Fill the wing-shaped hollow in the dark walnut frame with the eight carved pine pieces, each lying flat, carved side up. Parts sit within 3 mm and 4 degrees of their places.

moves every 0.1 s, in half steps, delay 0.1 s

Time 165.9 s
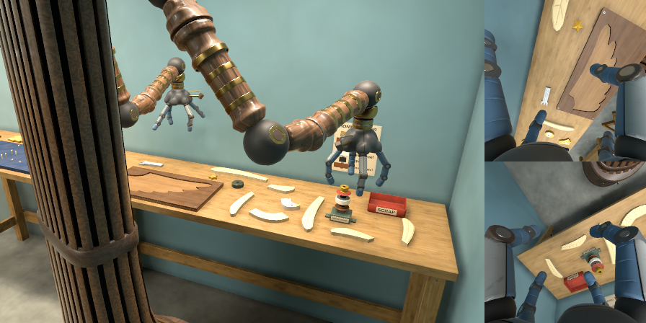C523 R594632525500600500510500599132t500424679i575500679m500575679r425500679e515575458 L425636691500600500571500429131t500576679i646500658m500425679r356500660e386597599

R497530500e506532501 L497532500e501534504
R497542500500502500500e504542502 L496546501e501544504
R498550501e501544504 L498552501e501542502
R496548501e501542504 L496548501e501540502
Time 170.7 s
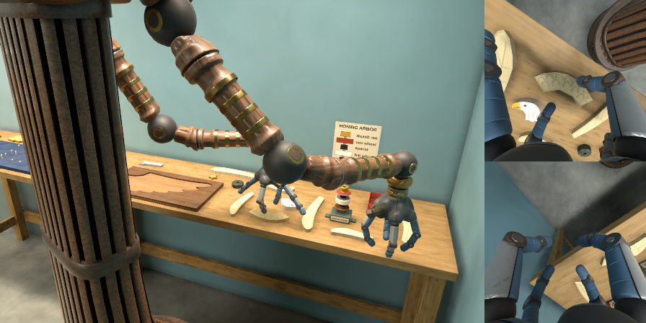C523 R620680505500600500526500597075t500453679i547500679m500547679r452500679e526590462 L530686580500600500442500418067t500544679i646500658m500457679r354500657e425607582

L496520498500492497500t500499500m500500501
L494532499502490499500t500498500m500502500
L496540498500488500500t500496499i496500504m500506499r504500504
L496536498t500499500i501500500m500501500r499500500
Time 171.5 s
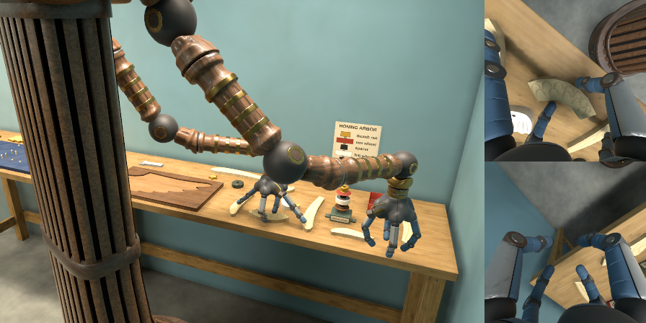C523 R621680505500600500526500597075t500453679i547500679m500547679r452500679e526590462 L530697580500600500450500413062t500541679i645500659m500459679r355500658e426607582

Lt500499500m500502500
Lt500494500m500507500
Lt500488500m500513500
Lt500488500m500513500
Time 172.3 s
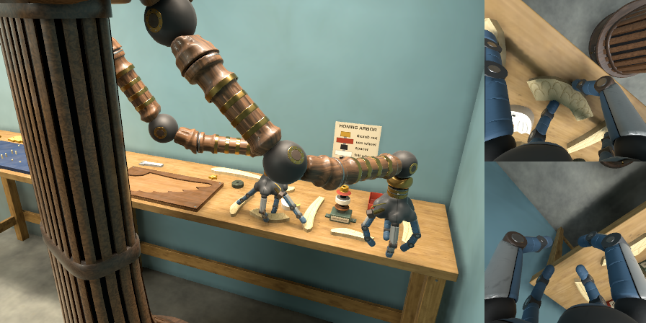C523 R620680505500600500526500597075t500453679i547500679m500547679r452500679e526590462 L530697580500600500450500413045t500533680i644500659m500468680r355500659e427606582

L497498500t500492498i492500507m500509497r507500505
Li495500504m500508498r505500504
Li498500501r504500503
Li498500501m500510496r506500504
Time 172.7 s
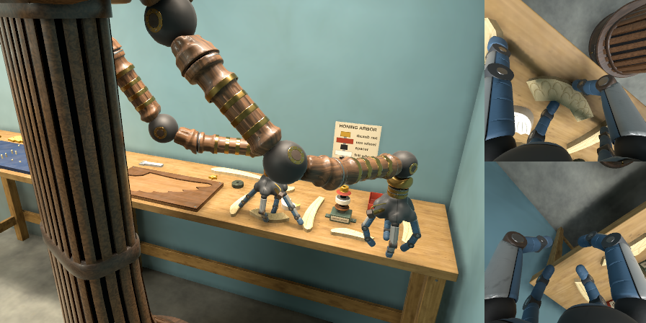C523 R621680505500600500526500597075t500453679i547500679m500547679r452500679e526590462 L530697580500600500450500413044t500532679i633500668m500468679r366500667e427606582

Li498500501r503500502
Li495500503
Li494500503r502500501
L498496501
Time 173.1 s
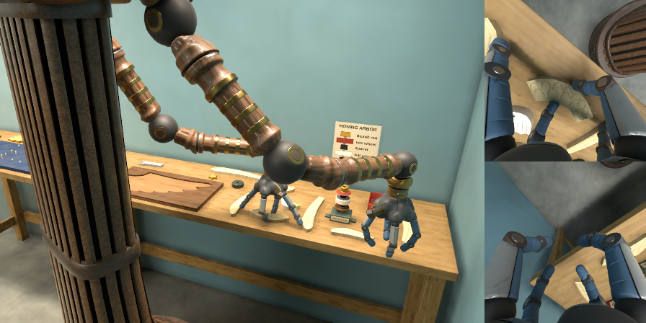C523 R620680505500600500526500597075t500453679i547500679m500547679r452500679e526590462 L530697580500600500450500413044t500531679i629500671m500468679r370500670e427606582

Li495500503
Li494500503r503500502
hold
hold
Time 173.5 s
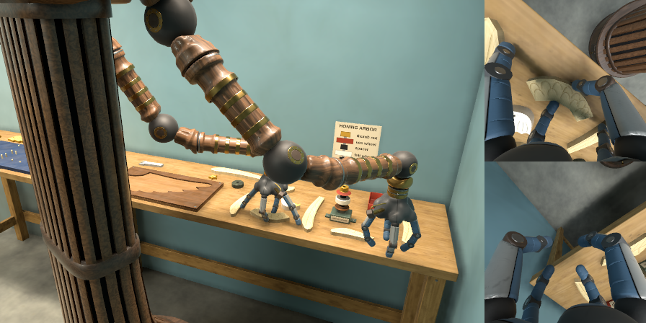C523 R620680505500600500526500597075t500453679i547500679m500547679r452500679e526590462 L530697580500600500450500413044t500532679i621500675m500468679r373500672e427606582

L497492500
L494480499
L493460501
L485446507
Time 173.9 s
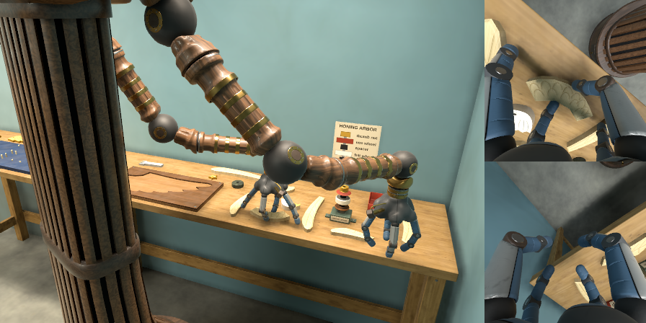C523 R621680505500600500526500597075t500453679i547500679m500547679r452500679e526590462 L530695580500600500450500413044t500532679i619500675m500468679r375500673e426607582

L466442519500496500500
L442450533500492500500
L417468547500490500500
L400486558500490503500
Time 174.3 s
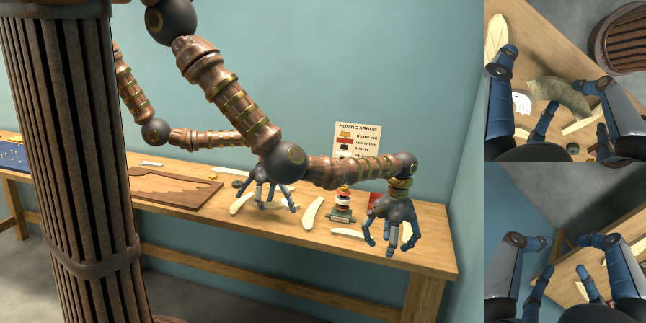C523 R621680505500600500526500597075t500453679i547500679m500547679r452500679e526590462 L523683584501600500452500412044t500532679i619500675m500468679r375500673e417611583

L391498562500488503500
L391500565501488502500
L390502563501488502500
L390502563500486503500
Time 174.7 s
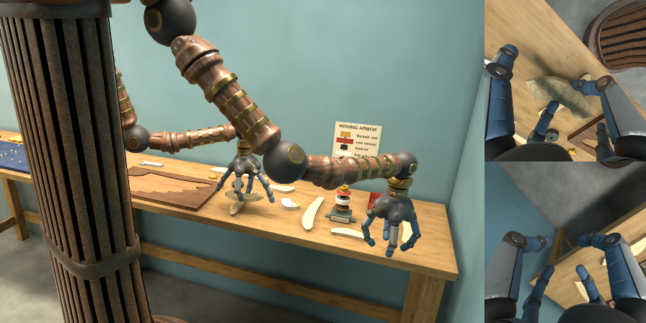C523 R620680505500600500526500597075t500453679i547500679m500547679r452500679e527589462 L499681598501600500461500408044t500532679i619500675m500468679r375500673e391619584

L390502563500486503500
L390502563501488502500
L390502563501488502500
L390500563500488503500
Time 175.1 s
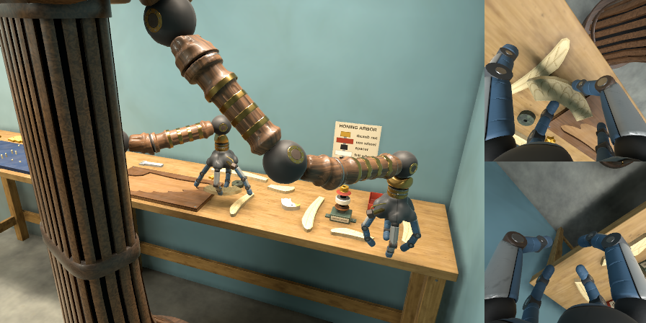C523 R620680505500600500526500597075t500453679i547500679m500547679r452500679e527589462 L478682610501600499469500405044t500532679i619500675m500468679r375500673e377621583

L390500563500488503500
L391502562501488502500
L391502562501488502500
L391500562501488502500e446492486
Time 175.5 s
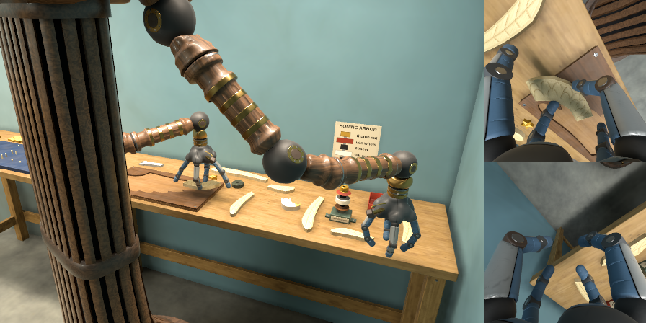C523 R620680505500600500526500597075t500453679i547500679m500547679r452500679e527589462 L455682624501600499477499403044t500532679i619500675m500468679r375500673e360621579

L391498562501488502500e450492488
L393500561501486502500e458492485
L391500562501486502500e466492483
L391500562501488502500e470492485
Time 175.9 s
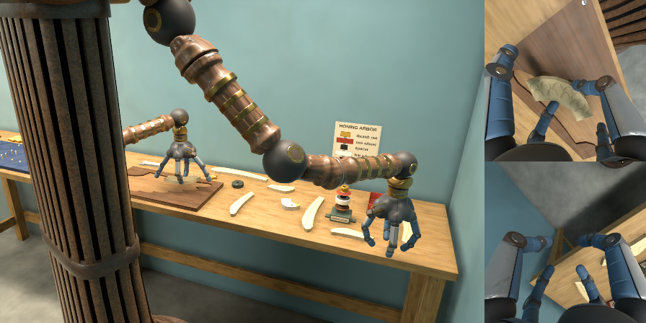C523 R620680505500600500526500597075t500453679i547500679m500547679r452500679e527589463 L428682640500600499488499401044t500532679i619500675m500468679r375500673e346618574

L391500562500488503500e477494487
L391500562501488502500
L393500561501488502500
L393502561501488502500
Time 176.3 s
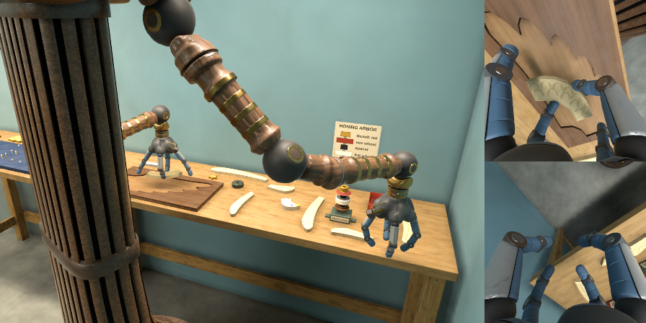C523 R620680505500600500526500597075t500453679i547500679m500547679r452500679e527589463 L408682652500600499496499400044t500532679i619500675m500468679r375500673e342617571

L394502563500488500500
L399504559501488502500
L416510548501490502500
L437520537501494502500i499500500m498510496r499500499e506502511
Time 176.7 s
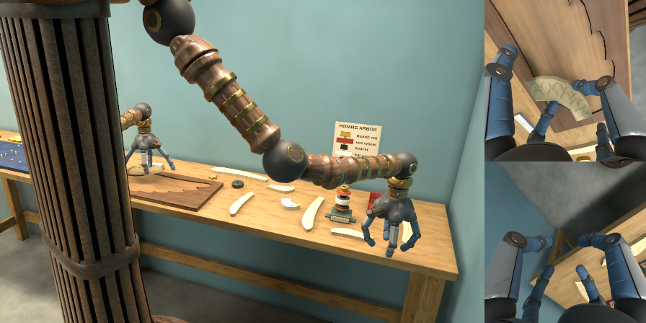C523 R620680505500600500526500597075t500453679i547500679m500547679r452500679e527589463 L383683666500600499506499400044t500532679i619500675m500468679r375500673e344618571

L463528521501496502500
L482530509
L494522502m500510496r502500501
L497510500
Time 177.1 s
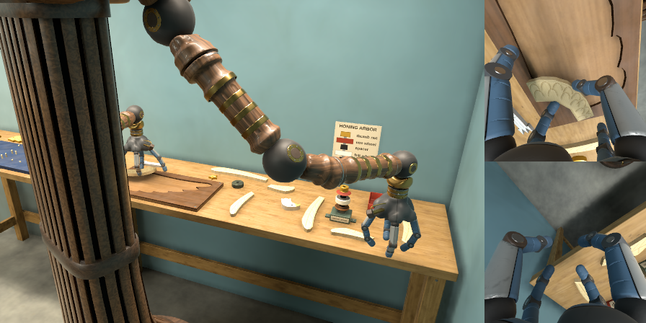C523 R620680505500600500526500597075t500453679i547500679m500547679r452500679e527589463 L376689671500600499509499400044t500532679i618500675m499468679r374500673e344618572

Lm501510496r503500502
hold
hold
hold
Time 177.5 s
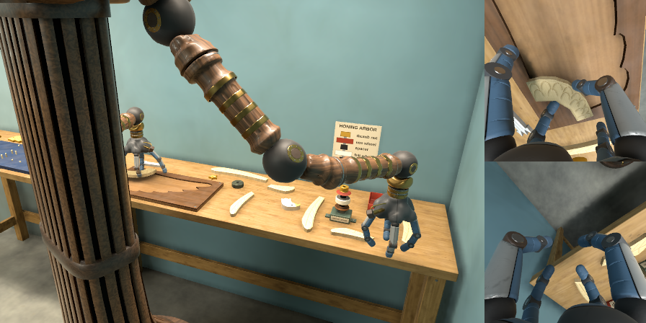C523 R620680505500600500526500597075t500453679i547500679m500547679r452500679e527589463 L376690670499600499509499400044t500532679i618500675m500468679r377500674e344618572

Lr499500499
L499502498
hold
Lr502500501
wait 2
L497504502501500502500
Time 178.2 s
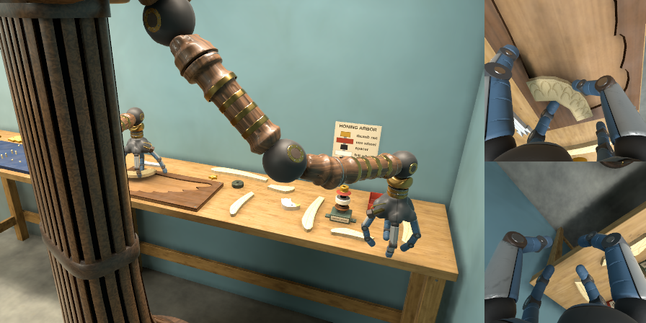C523 R620680505500600500526500597075t500453679i547500679m500547679r452500679e527589463 L376690670499600499509499400044t500532679i618500675m500468679r378500675e344618572

L498508504
L500512503
L498512501498500501500
L497510500
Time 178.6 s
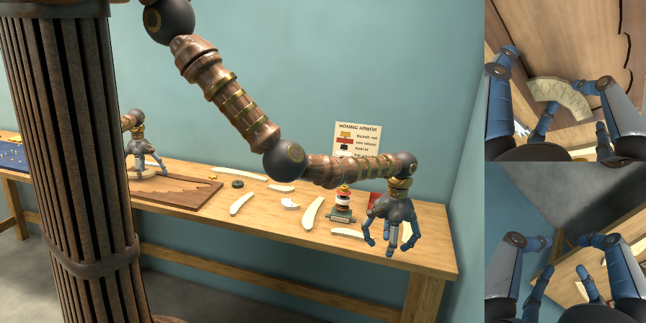C523 R620680505500600500526500597075t500453679i547500679m500547679r452500679e527589463 L376692671498600499509499400044t500532679i618500675m500468679r378500675e345618573

L497508502
L495504504
L494500505
L494502505
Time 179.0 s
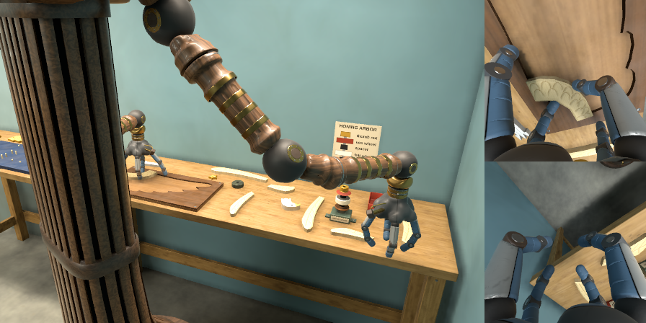C523 R620680505500600500526500597075t500453679i547500679m500547679r452500679e527589463 L376693671498600499509499400044t500532679i618500675m500468679r378500675e345618573

L497502505
hold
Lt500495498m499506498r501500500
L497502500t500498499m500502499
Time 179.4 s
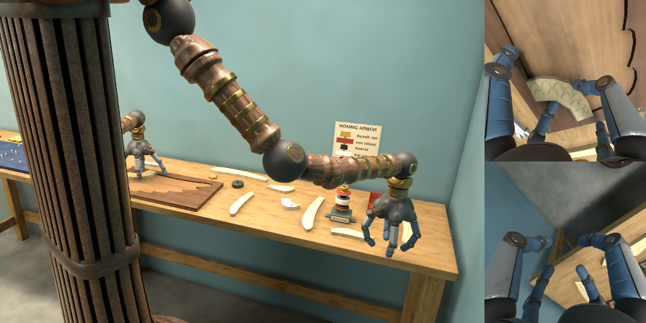C523 R620680505500600500526500597075t500453679i547500679m500547679r452500679e527589463 L376693672498600499509499400044t500532679i618500675m500469679r379500675e346618573

Lt500501500m500499500r499500500
Lt500501500m500498500r499500500
Lt500501499m500497500
Lt500502499m500496500
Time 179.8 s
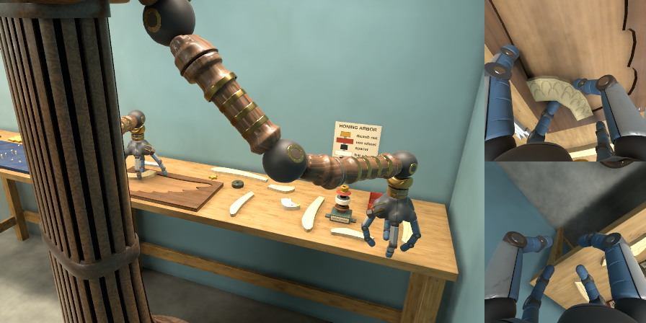C523 R620680505500600500526500597075t500453679i547500679m500547679r452500679e527589463 L376693672498600499509499400047t500535680i618500675m500468678r378500675e346618573

Lt500503500m500494501
Lt500503500m500494501
Lm500494501
L497496500
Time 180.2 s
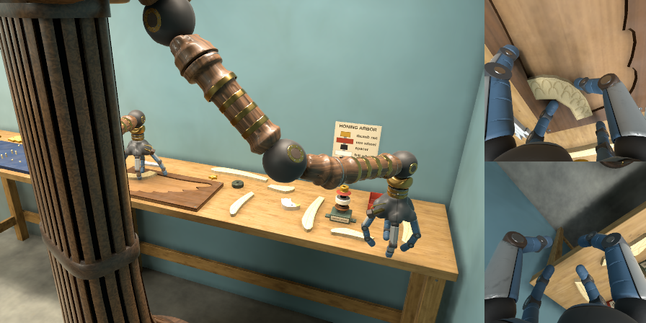C523 R620680505500600500526500597075t500453679i547500679m500547679r452500679e527589463 L376693672498600499509499400053t500538679i618500675m500465678r378500675e346618573

L497488500
L497476500502500499500i509500495m500500501r492500495
L497466500t500499500i518500490m500501500r486500491
L497460500500500497500i520500488m500502500r481500487
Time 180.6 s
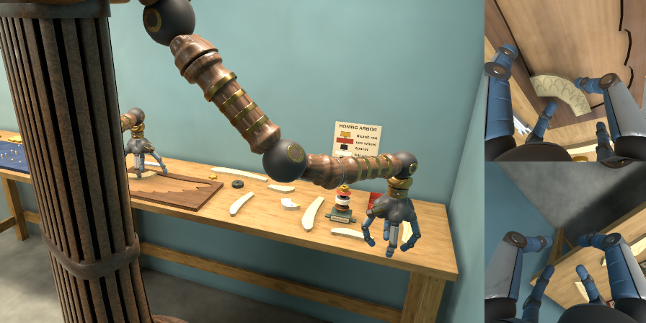C523 R620680505500600500526500597075t500453679i547500679m500547679r452500679e527589463 L375689672498600500509500400057t500538679i627500671m500461679r372500671e345618573

L498460501i517500489r485500489
L498472501500500497500i511500492r490500492
L498484501r494500495
L496494501i503500497
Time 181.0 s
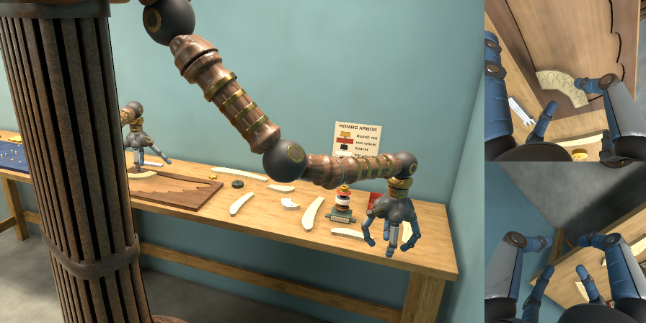C523 R620680505500600500526500597075t500453679i547500679m500547679r452500679e527589463 L376682672500600500509500400055t500537679i644500659m500463679r357500660e345618572

L496498501i502500498r498500498
Li503500497
Li504500496
hold
B502495504
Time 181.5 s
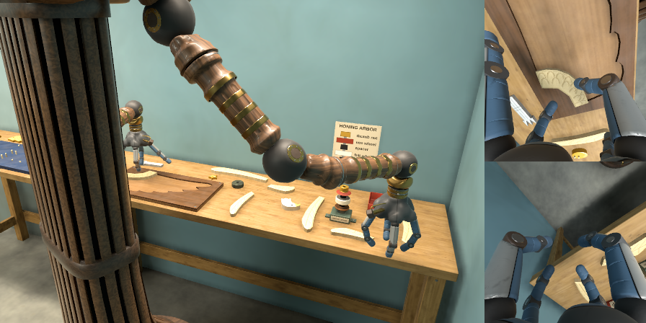C523 R620680505500600500526500597075t500453679i547500679m500547679r452500679e527589463 L375682672500600500509500400055t500537679i643500660m500463679r355500658e346618572

Li503500497 B505486512
B509476520
B513467527
Li503500497 B517460533
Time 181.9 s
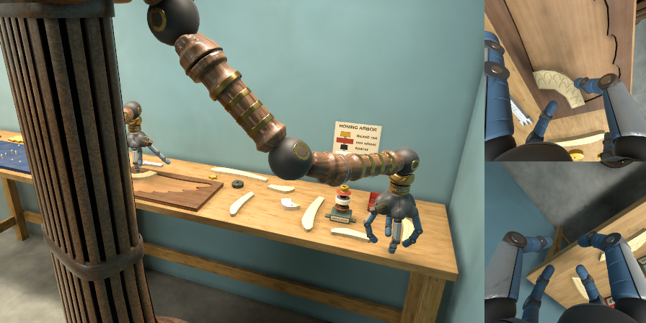C523 R625679510501600500523500597075t500453679i547500679m500547679r452500679e534589465 L375682669500600500512500401055t500537679i642500661m500463679r354500658e349618568

B519453539
B521449543
Li503500497 B522446545
B523445546
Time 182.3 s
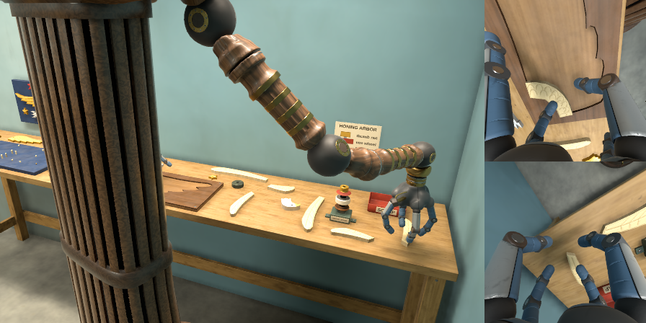C523 R649680531500600500510500600075t500453679i547500679m500547679r452500679e568589476 L380682656500600500525500403055t500537679i641500662m500463679r354500658e369618551

Li503500497 B523446546
Li506500495 B522448545
B520452541
Li505500496 B517457536
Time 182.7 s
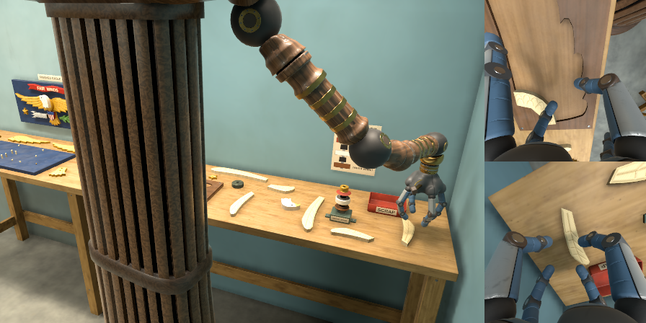C523 R670680557500600500496500600075t500453679i547500679m500547679r452500679e596589490 L386682643500600500538500408055t500537679i641500662m500463679r354500658e389618538

Li503500497 B514464530
B511472524
B508482516
B503491508
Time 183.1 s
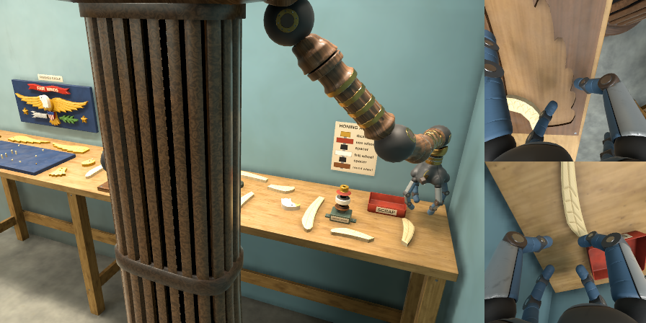C523 R680680572500600500488500599075t500453679i547500679m500547679r452500679e608589498 L390682636500600500545500411055t500537679i645500658m500463679r354500658e399618532

hold
hold
hold
hold
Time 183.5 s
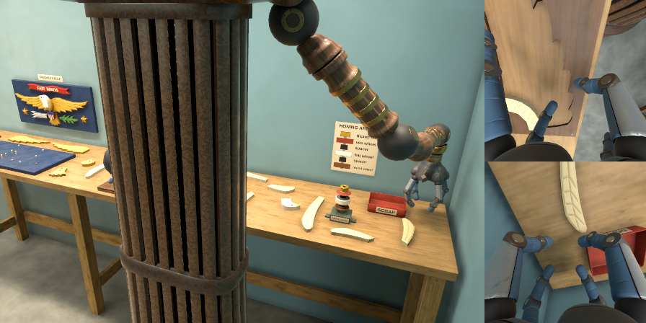C523 R680679575500600500487500599075t500453679i547500679m500547679r452500679e611589500 L390682635500600500547500411055t500537679i646500658m500463679r354500658e401618531

hold
R500500500 Lt500501500m500499500
L498500499t500514504i493500505m500486504r506500505
Lt500535506i481500513m500461506r519500513
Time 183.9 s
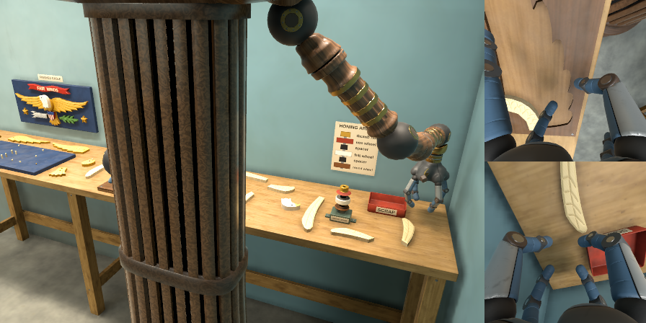C523 R681680575500600500487500599075t500453679i547500679m500547679r452500679e611589500 L390682635500600500546500411055t500537679i646500658m500463679r354500658e401618531

Lt500555503i471500518m500441502r530500518
Lt500553497i472500516m500443496r529500516
Lt500535494m500462493
Lt500519495i490500504
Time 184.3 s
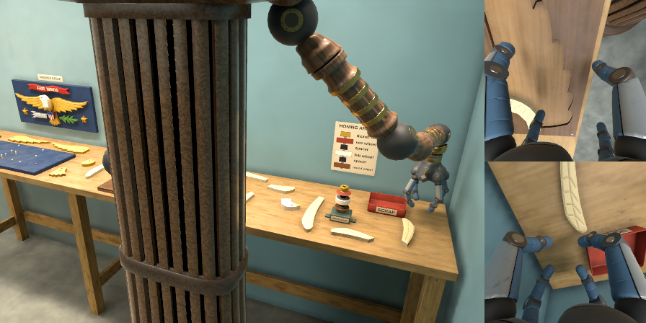C523 R681679575500600500487500599075t500453679i547500679m500547679r452500679e611589500 L390682635500600500546500411164t500592684i619500675m500408684r381500675e401618531

Lt500509497m500494498
hold
Lt500501500
Rt500501500i498500500m500498500r502500500 L499500498t500491500i496500500m500504500r505500500
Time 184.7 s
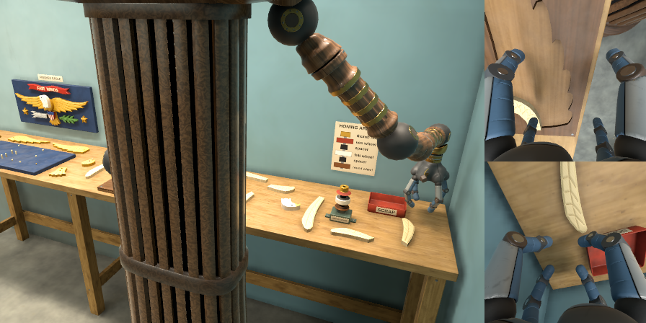C523 R681680575500600500487500599075t500453679i547500679m500547679r452500679e611589500 L390682635500600500546500411195t500611678i609500679m500390679r390500679e401618531

R497498497500504500500t500504499i494500498m500494498r507500498 L504500499t500486500i491500500m500510500r510500500
R495502497500510500500t500501500i499500500m500499500r501500500 L519500501i488500500m500512500r512500500
R493508496500524500500 L549500503t500492500i489500500m500511500r511500500
R490510492500538500500r498500501 L578500504500498500500t500495500i489500500m500511500r511500500
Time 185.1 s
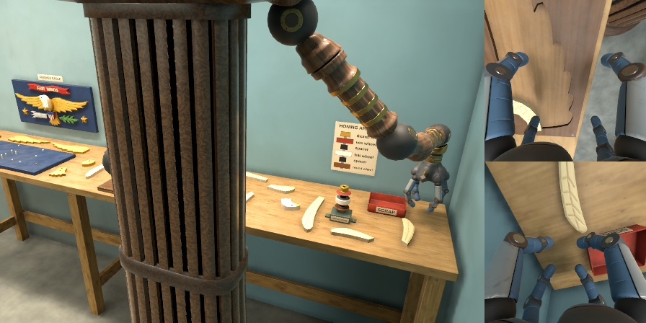C523 R681680575500600500490500600069t500455678i544500678m500544678r456500678e611590500 L392682635500600500547500411179t500598679i600500679m500400679r399500679e401618531

R487510489500550500500 L603500505t500495500i489500500m500511500r511500500
R484508488500560500500 L618502505500498500500t500495500i489500500m500511500r511500500
R484504488499564498500 L624502507499498498500t500493500i489500500m500511500r511500500
R484502488499564498500e477518498 L624502507499498498500t500492500i489500500m500511500r511500500
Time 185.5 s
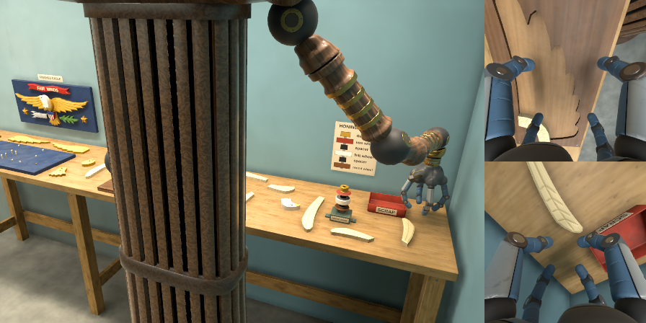C523 R678682573499600500527500596071t500454679i546500679m500545679r454500679e606594500 L414682636499600500548501412158t500591679i587500679m500413679r413500679e403619532

R482500488500566500500e479516499 L624502507499498498500t500492500i489500500m500511500r511500500
R482500488500566500500 L624504505499498498500t500492500i488500500m500512500r512500500
R482502488500564500500 L624504505499498498500t500492500i488500500m500512500r512500500
R484502488500564500500 L624502507499496498500t500491500i488500500m500512500r512500500
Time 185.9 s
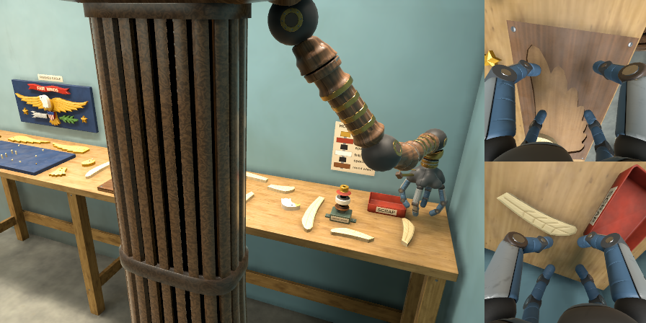C523 R675683570500600500574500567071t500454679i546500679m500545679r454500679e598600500 L445683638499600500550500413132t500580679i571500679m500428679r428500679e411620541

R484500488500564500500 L626502507t500491500i488500500m500512500r512500500
R484500488498564501500 L624502507501498498500t500490500i488500500m500512500r512500500
R484500488498564501500e481514505 L624502507501498498500t500489500i488500500m500512500r512500500
R484500488499564498500e480514503 L624502507t500488500i494500500m500506500r506500500
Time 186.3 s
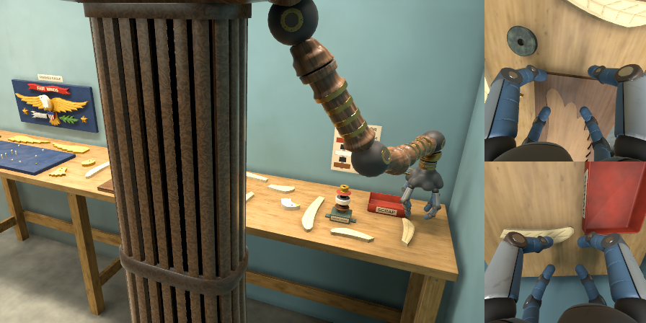C523 R673684568499600500595501530071t500454679i546500679m500545679r454500679e593603501 L470684640499600500552500414109t500570679i559500679m500441679r441500679e419621549

R484502488499566498500e476514504 L624500505499498498500t500488500i494500500m500506500r506500500
R482502488500566500500 L624500505t500488500
R482502488500564500500 L624500507502498499500t500498499i495500499m500505499r505500499
R484500488500564500500 L624500507501498498500t500499500i499500500m500501500r501500500
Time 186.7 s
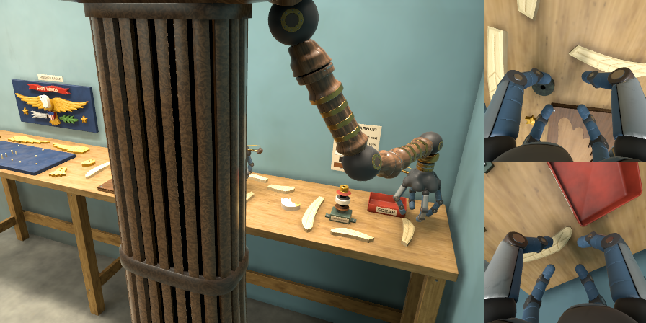C523 R670685566500600500598500480071t500454679i546500679m500545679r454500679e587607501 L498685641499600500553500415086t500555679i551500679m500449679r449500679e432620561

R484500488500564500500 L624500507501496498500t500499500r501500500
R484500488500564500500 L624502505t500495500i496500499m500504499r505500499
R482502488500564500500e483510505 L624500507499498498500t500499500i501500500m500499500r499500500e595464544
R484500488500560500500e484508502 L618500507t500498500
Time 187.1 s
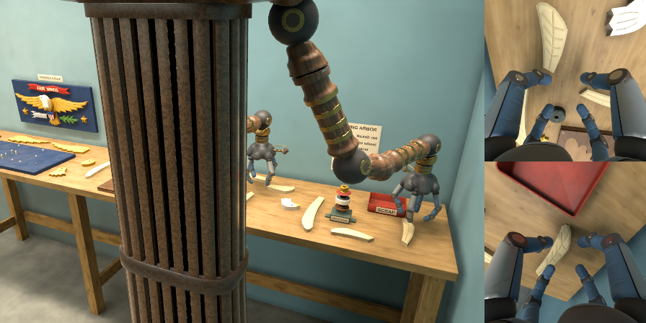C523 R667685563500600500577501436071t500454679i546500679m500545679r454500679e581610503 L526685643499600500555501417081t500552679i549500679m500451679r452500679e450615572

R487500489498550501500e487506506 L601498504r497500500
R490498492498538501500e491502506 L576498504501498498500t500498500i501500500m500499500r499500500
R490498494499524498500e497500503 L544500502
R495496497499510498500e502498501 L517498502
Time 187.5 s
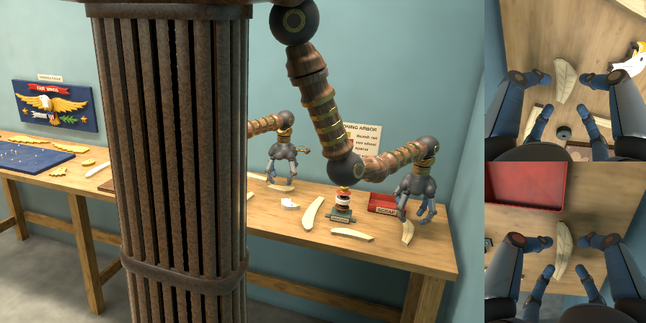C523 R664686561500600500545500411071t500454679i546500679m500545679r454500679e576612504 L550686645498600499556500417080t500550679i550500679m500450679r450500679e470605581

R496498499500502500500
L498498499
hold
hold
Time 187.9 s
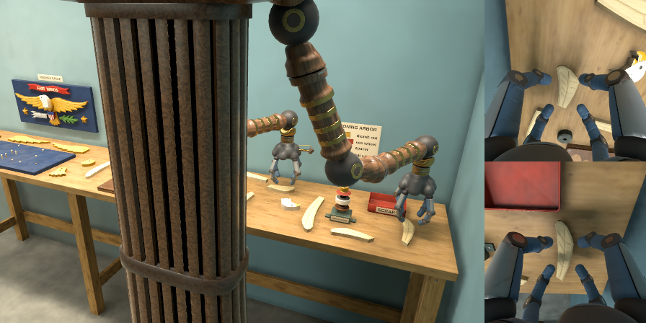C523 R664686561500600500542500409071t500454679i546500679m500545679r454500679e576612504 L552686645499600500557500418079t500550679i549500679m500450679r450500679e470605581

hold
hold
L496496499
hold
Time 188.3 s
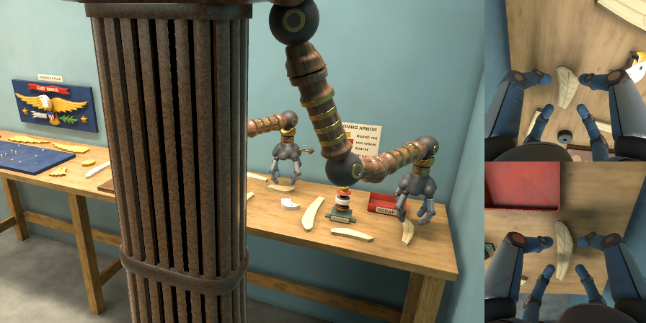C523 R664686561500600500543500410071t500454679i546500679m500545679r454500679e576612504 L552686645499600500556500417079t500550679i549500679m500450679r450500679e470605580

L496498499
hold
hold
R497510497 L495510497
R494524493 L495524497
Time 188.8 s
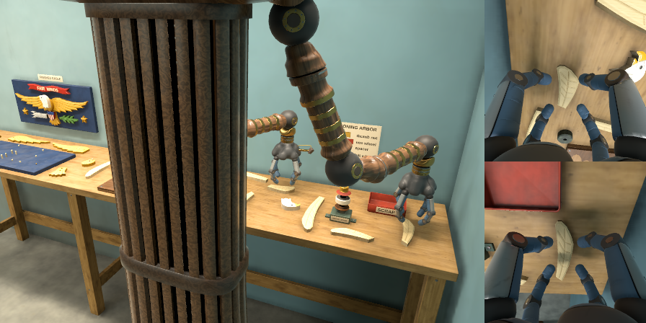C523 R664686561500600500543500410071t500454679i546500679m500545679r454500679e576612504 L552686645500600500556500417079t500550679i549500679m500450679r450500679e469605580

R494534493 L495536497
R495538495499502498500 L497540497501500498500
R495534497 L497534497
R495524497 L497524497
